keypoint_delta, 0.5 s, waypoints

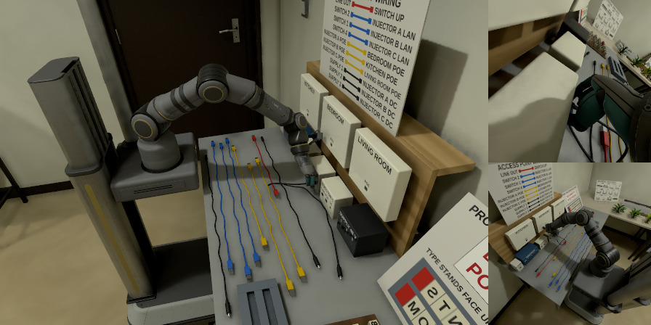R 181 677 803, 17 99 3, 1 2 -100, 0, tips 11 31 89, 15 48 92, 5 38 53. Base. Camera 1455, -4 58 82, 100 7 0

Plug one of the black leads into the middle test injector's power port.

R498500501500499500500499500t507521485i505479482m500500500 B500500500
